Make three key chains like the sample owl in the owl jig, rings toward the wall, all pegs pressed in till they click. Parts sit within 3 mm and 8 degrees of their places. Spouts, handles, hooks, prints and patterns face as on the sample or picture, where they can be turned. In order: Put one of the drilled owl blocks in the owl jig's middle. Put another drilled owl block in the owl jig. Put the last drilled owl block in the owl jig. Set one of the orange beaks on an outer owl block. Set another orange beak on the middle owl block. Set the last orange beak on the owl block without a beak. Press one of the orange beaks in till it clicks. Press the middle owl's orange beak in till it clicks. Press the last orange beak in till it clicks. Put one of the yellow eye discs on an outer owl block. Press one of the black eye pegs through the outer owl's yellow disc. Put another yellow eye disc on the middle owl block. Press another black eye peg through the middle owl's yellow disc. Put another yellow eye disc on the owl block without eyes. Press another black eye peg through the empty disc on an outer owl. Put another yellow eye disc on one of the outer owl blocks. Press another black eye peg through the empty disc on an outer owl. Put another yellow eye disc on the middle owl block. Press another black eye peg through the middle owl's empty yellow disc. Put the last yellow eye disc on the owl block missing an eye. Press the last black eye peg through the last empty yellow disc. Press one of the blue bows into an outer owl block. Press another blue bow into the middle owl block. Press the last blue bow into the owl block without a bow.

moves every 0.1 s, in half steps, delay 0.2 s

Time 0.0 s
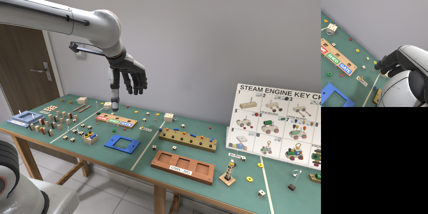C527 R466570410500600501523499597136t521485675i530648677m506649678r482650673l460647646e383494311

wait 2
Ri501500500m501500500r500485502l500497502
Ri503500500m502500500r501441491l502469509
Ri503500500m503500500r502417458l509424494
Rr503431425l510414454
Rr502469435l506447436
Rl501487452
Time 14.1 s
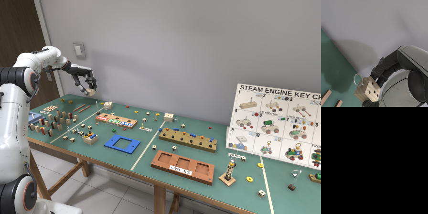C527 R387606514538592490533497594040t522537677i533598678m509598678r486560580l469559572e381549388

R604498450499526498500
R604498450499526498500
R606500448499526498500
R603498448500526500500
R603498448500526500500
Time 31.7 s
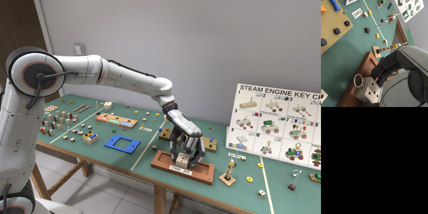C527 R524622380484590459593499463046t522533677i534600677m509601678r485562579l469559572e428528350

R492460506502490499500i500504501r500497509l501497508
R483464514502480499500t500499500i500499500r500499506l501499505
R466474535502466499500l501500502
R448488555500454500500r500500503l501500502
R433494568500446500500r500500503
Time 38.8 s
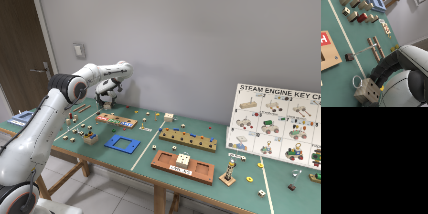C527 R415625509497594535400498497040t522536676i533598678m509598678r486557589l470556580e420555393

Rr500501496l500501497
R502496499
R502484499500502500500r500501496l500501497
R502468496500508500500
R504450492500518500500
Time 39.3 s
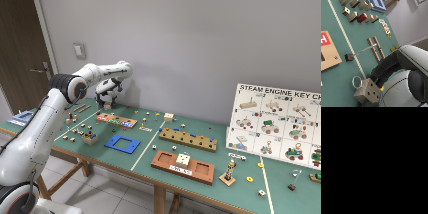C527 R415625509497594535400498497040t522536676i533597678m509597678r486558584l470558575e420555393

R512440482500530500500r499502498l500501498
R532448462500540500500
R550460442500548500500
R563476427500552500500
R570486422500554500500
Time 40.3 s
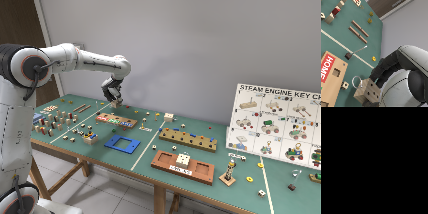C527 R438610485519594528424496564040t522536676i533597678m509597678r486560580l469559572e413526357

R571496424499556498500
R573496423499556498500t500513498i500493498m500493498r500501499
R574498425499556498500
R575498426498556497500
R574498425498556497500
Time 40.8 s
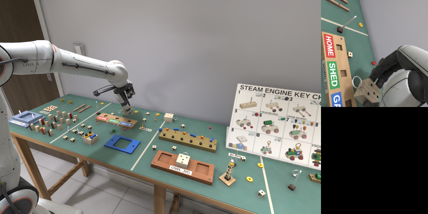C527 R460610461529595514472495596040t521535676i534597678m509597678r486560579l469560572e405520334

R573496427498554497500
R573498427496554498500
R576498428496554498500
R578496427498556497500
R580496423498558497500
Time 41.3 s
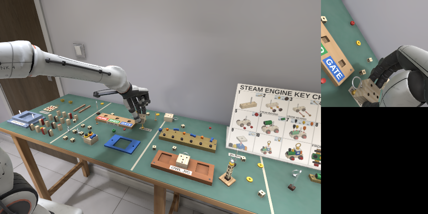C527 R480610440531595497523495597040t521535677i534596678m509597678r486561579l469560572e400519326

R580496423498558497500
R579496425498558497500
R581496424498556497500
R581498424496556498500
R583498423495558496500
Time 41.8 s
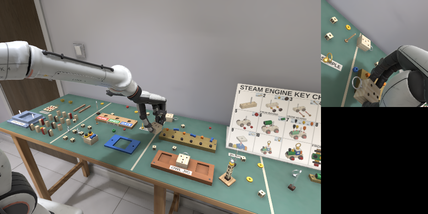C527 R498610421525596485565495575040t521535677i534596678m509597678r486561579l469560572e400519326

R581496424495558496500
R583496423498556497500
R582498422498556497500
R582498422495558496500
R580500423495558496500
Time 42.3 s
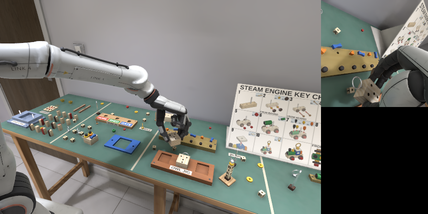C527 R518610400513596474594496532040t521535677i534596678m509597678r486561579l469560572e408520333

R581504424496556498500
R570512433496550498500t502514497m500494498
R556520445496542498500
R538526463496532498500
R522530479496522498500
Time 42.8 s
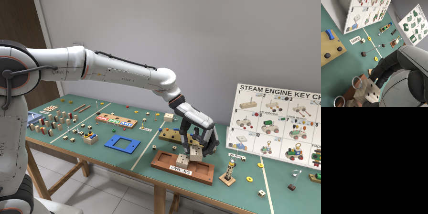C527 R539613378497596471597496478040t521535677i534597678m509597678r486561579l469560572e426525343

R509522491496512498500
R503506498
hold
hold
hold
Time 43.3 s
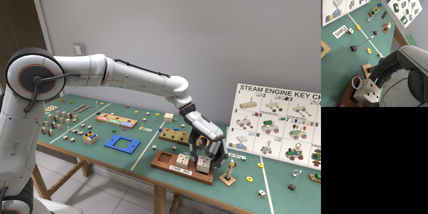C527 R544618374493595470593495464040t522535677i534597678m509597678r486561579l469560572e431528346

hold
hold
R497498500
R496498501
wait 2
R499498498
hold
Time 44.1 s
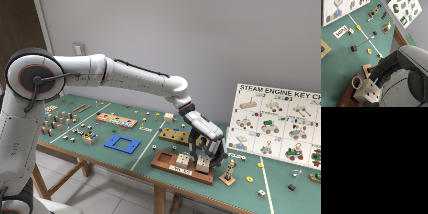C527 R543618374494595470593495465040t522535677i534597678m509597678r486561579l469560572e431528346

R499502498502500499500
R496506498502502496500
R496506498
R497506500
R497506500
R497504500
R496500498
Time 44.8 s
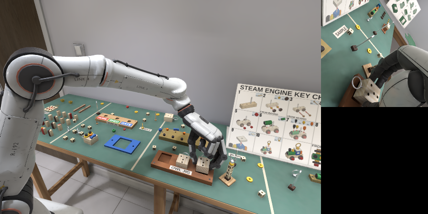C527 R543620374495595471593494464040t522535677i534597678m509597678r486561579l469560572e431528346

R493500497
R496500498498500504500
R500502500496500508500
R500506500497500510500
R500506500497500507500
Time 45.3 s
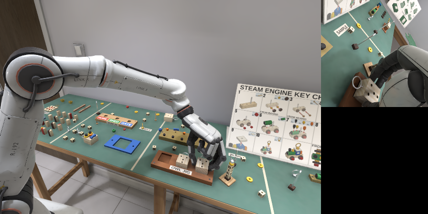C527 R543621374493595470593495464040t522535677i534597678m509597678r486561579l469560572e432528347

R500506500
R500506500
R500502500
hold
hold
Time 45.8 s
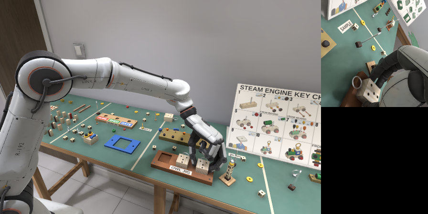C527 R543623374489594468593498464040t522535677i534597678m509597678r486561579l469560572e434530348

Rt501509498i499496499m500496499
Rt500501500i500499500m500499500
Rt500499500i500501500m500501500
R499498498t500499500i500502500m500502500
Rt500499500i500503500m500503500
R499496498t500498500i500503500m500503500
R499488498i500504500
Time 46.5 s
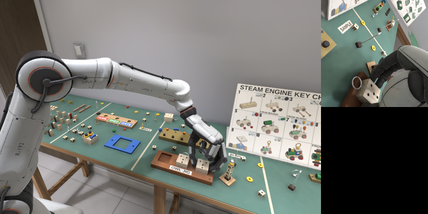C527 R543623374490594468593498464044t521533677i534598678m509599678r486561579l469560572e434530348

R497478500t500498500i500502500r500499502l500499502
R498466501m500501500r500499505l501498505
R500460503r500498505l502496506
R501474504r500498509l501498507
R502490506r500499506
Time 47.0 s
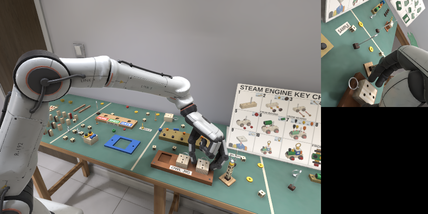C527 R543619374490594468593498464049t521531677i534602678m509601678r486560582l469558574e433529347

R501500504r500500505l500500504
Rr500500503
Rr500500503l500500503
Rl501500502
R498498501t500498500i500503500m500503500r500499502l501500502
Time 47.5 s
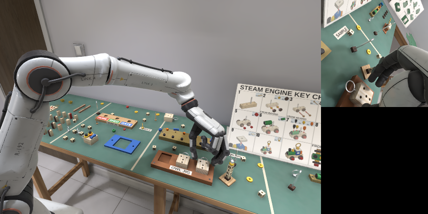C527 R544615375489594468593498464050t521531677i534602678m509602678r486558591l469556582e434529348

R495488506502492499500t500492500i500509500m500508500
R490478517502484499500t500487500i500514500m500513500
R481478538504474499500t500483500i500516500m499516500
R474490560506464498500t500482500i500517500m499517500
R466494583508454497500t500483500i500516500m500517500
R461496597510446497500
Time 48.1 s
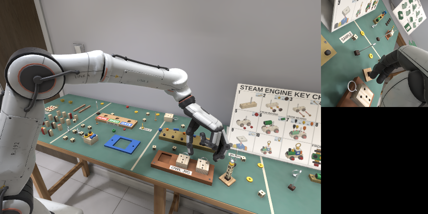C527 R542612380493595468597498475076t521518677i534616678m509615678r486557594l470556585e430527346

R460498602512444499500
R460498602511444502500
R460498602512442503500
R462496604514442502500
R464498600512444503500
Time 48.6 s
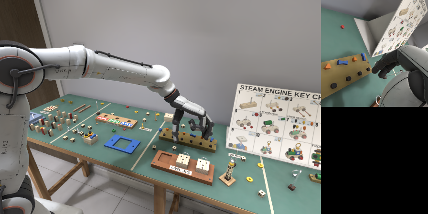C527 R533612409509597477596498528110t521501677i534632678m509632678r486557594l470556585e420524343

R464498600512442506500
R467498598512444506500
R467498595512446506500
R469500594510448507500
R469500594511448509500
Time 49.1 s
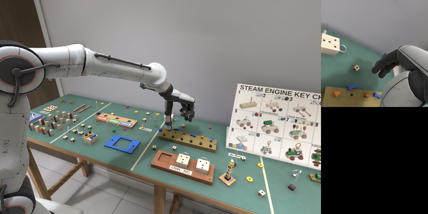C527 R525611434515598489572497569110t521501677i534632678m509632678r486557594l470556585e421524345

R472504587511452509500
R475508578509458509500
R482514557507466507500
R489520533506476505500
R495516514505488504500
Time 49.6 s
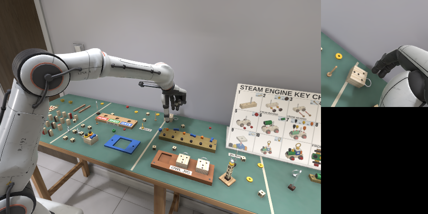C527 R517613460510599501532495595110t521501677i534632678m509632678r486557594l470556585e432531356

R498508504
R499500498501500502500
hold
R499498498
hold
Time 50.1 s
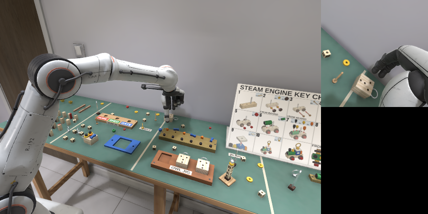C527 R516616463508600504524494597110t521501677i534632678m509632678r486557594l470556585e434533358

hold
R496504501
R491510504
R489518505500498500500
R492522506
R492524503
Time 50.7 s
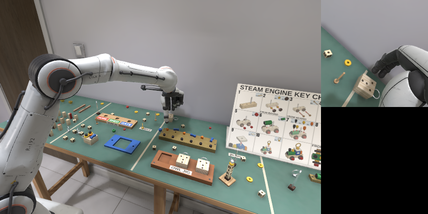C527 R514618465508600504524494597110t521501677i534632678m509632678r486557594l470556585e434533358

R496520501
R499514498
R499512498
hold
hold
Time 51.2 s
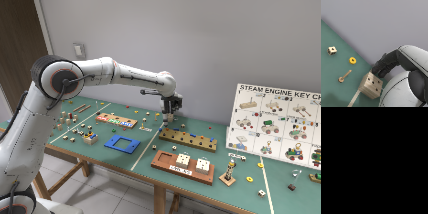C527 R514624465508600504523494597110t521501677i534632678m509632678r486557594l470556585e434534359

R499498498
hold
Ri500498500m500499500
Rt500504500i500494500m500495500
Ri500494500
Ri500494500m500495500
Rt500503500i500494500m500495500
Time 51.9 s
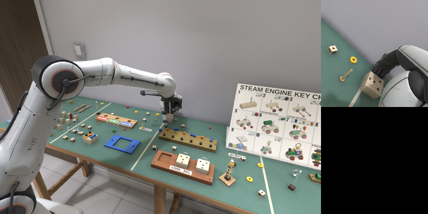C527 R514625465508600504523494597104t521503677i534628678m509629678r486557594l470556585e434534359

Rt500504500i500494500m500495500
Ri500494500m500495500
Rt500504500i500494500m500495500
Rt500504500i500495500m500495500
Rt500504500i500495500m500495500
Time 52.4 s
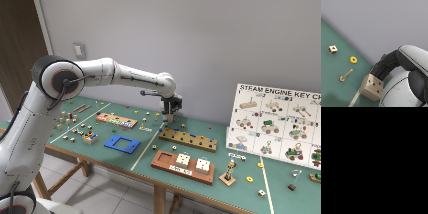C527 R514625465508600504523494597091t521508677i534619678m509622678r486557594l470556585e434534359

Rt500504500i500495500m500495500
Rt500504500i500495500m500495500
Rt500504500i500495500m500495500
Rt500504500i500495500m500495500
Rt500505500i500495500m500495500
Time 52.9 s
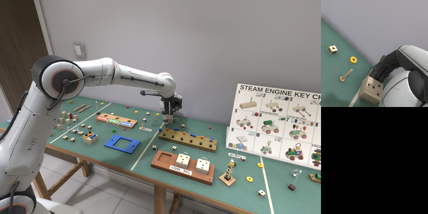C527 R514625465508600504523494597076t521514677i534610678m509613678r486557594l470556585e434534359

Rt500505500i500496500m500495500
Rt500505500i500495500m500495500
Rt500505500i500496500m500495500
Rt500505500i500496500m500495500
Rt500505500i500496500m500495500
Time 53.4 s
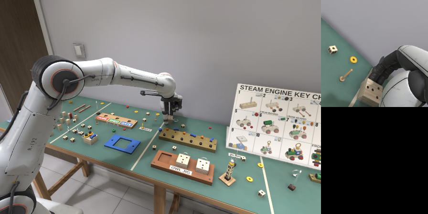C527 R514625465508600504523494597061t521522677i534602678m509605678r486557594l470556585e434534359

Rt500505500i500496500m500495500
Rt500505500i500496500m500495500
Rt500506500i500496500m500495500
Rt500506500i500496500m500495500
Rt500506500i500496500m500495500
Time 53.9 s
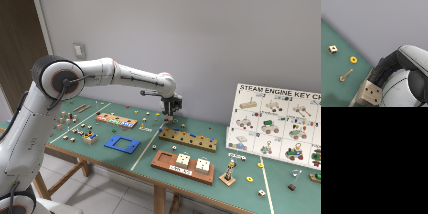C527 R514625465508600504523494597047t521529677i534597678m509598678r486557594l470556585e434534359

Rt500502499i500501500m500499499
Rt500507498i500498499m500497498r500500498l500500499
Rt501513498i499495499m500495498r500500496l500500496
Rt501516497i499493498m500492497r500500496l501500496
Rr500500496l501501496
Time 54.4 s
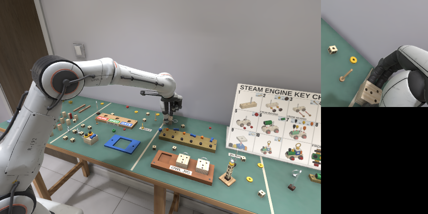C527 R514625465508600504523494597042t522532676i534595678m509596678r486557593l470556584e434534359

Rt501515497i499492498m499491497r500500496l501501496
Rm499492498r500500496
Rr499501496l500501497
Rt500516497r499501496l500501497
R499490498
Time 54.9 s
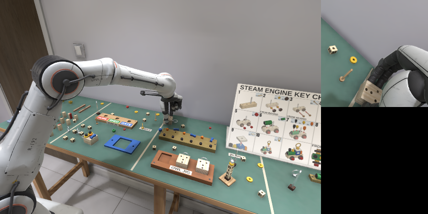C527 R514625465508600504523494597040t522533677i534594678m509595678r486557586l470557578e434534359

R499478498500498500500r500501496l500501497
R496464495502490499500
R491458491500478500500
R478462474500466500500r500502499l500501499
R462472454498456501500
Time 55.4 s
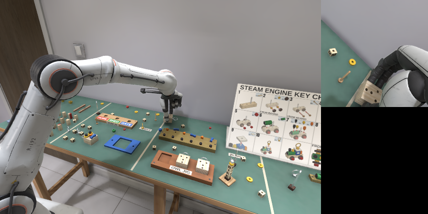C527 R513619465508600505515494599040t521533677i533594678m509595678r486558581l469559573e434534358

R450482437500448503500
R441490432500442503500r499502499
R439496426498440504500
R437498427498440504500
R437504427496440505500
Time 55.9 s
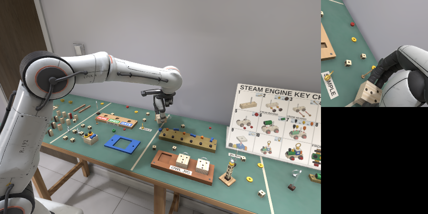C527 R500614449507599508468494594040t521533677i533594678m509595678r486561580l469560573e432530351

R439506428496440505500
R447516437495446504500
R458524449495454504500
R470530465495464504500
R482530478495476504500
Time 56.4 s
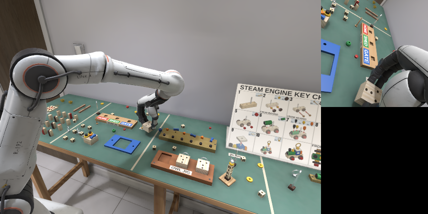C527 R485618433503599510426495567040t521533677i533594678m509595678r485561579l469560573e431529349

R491522491495488504500
hold
R497500500500498503500
hold
hold
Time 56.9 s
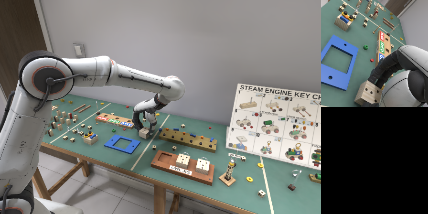C527 R483622430500600508418496558040t521533677i533594678m509595678r485561579l469560573e433530350

hold
R498502497
R498506497
R499508498502500499500
R499508498
R499504498
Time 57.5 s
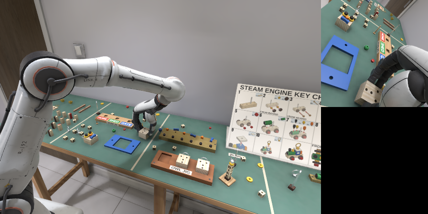C527 R483623430500600508418495557040t521533677i533594678m509595678r485561579l469560573e434530351

R499502498
hold
hold
hold
Rt500508499i500496500m500496499
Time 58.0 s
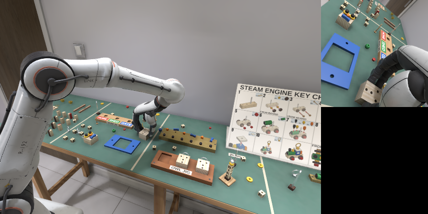C527 R483625430500600509418495557040t521533677i533594678m509595678r485561579l469560573e434530351

Rt499500500i500499500m500499500
R499496498t500499500i500501500m500501500
Rt500499500i500502500m500502500
Rt500499500i500503500m500503500
R499496498t500498500i500503500m500503500
R499484498t500494500i500509500m500509500r500498505l501497503
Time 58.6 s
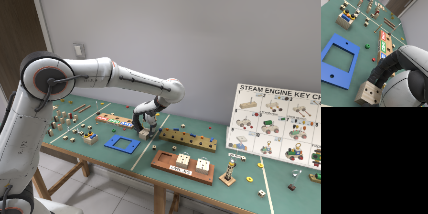C527 R483625430500600509418495557045t521531677i534596678m509598678r485561579l469560573e434530351

R499472498500502500500t500496500l500498504
R499472498500510500500t500498500i500506500r501496506l501497508
R497482500500518500500r500498507l501499505
R497486500500530500500i500501500r500499506
R499488498500544500500r500501505l501500502
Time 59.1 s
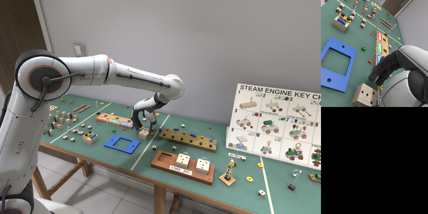C527 R483620430500600509421495561058t521526677i534605678m509606678r486557586l469556579e432529349

R499486498500554500500r500500503l500500502
R498484497500560500500r500500503l500500502
R498484497499562498500l500500502
R496484498499562498500
R497484500502562499500l501499502
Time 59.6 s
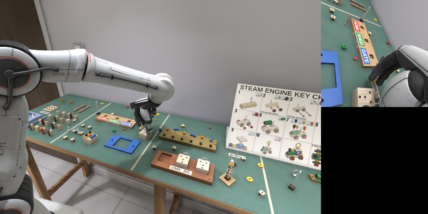C527 R483617430502600506457495590059t521526677i534606678m509606678r486557593l469556583e422524341

R499484498502562499500
R499486498500560497500
R499486498500558497500
R496486498500552500500
R496488498500546500500
